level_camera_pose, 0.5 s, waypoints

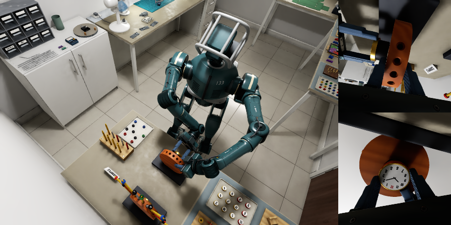R 115 948 403, -60 -1 -80, 70 46 -54, 55. L 112 900 335, -51 76 39, -60 0 -80, 32. Base. Camera 1036, 5 81 58, 100 -7 0
R529737351440499420570546446055 L528725334449576539440500420032 B500500500

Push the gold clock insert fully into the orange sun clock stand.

R525737346440499420570546446036 L528725334449576540439500421012
